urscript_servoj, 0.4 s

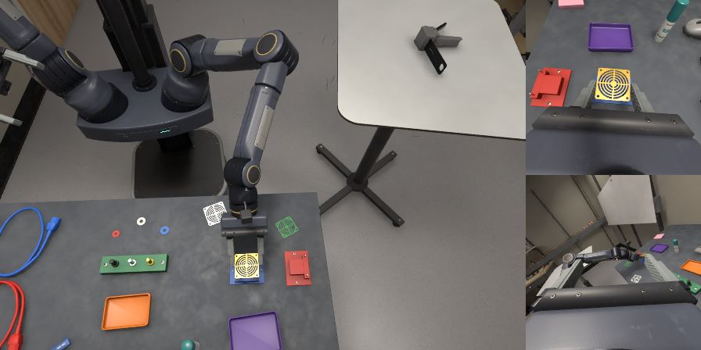R joints -20 -15 -19 118 68 54 103, 388 -109 392, 48 87 -7, 78 -46 -41, 110. L joints 37 52 47 84 86 -27 43, 699 273 56, 74 -9 -67, -13 -99 0, 59. Torso joints 405. Camera 917 275 847, -50 9 -86, 18 98 0
servoj([-0.3516, -0.2683, -0.3378, 2.0608, 1.1860, 0.9425, 1.7904]) # right
rq_move(0) # right
servoj([0.6511, 0.9076, 0.8153, 1.4674, 1.5029, -0.4690, 0.7520]) # left
rq_move(118) # left
set_torso([0.405])

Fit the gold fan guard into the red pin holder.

servoj([0.5675, 0.8820, 0.7527, 1.4569, 1.3459, -0.6046, 1.1067]) # left
rq_move(140) # left
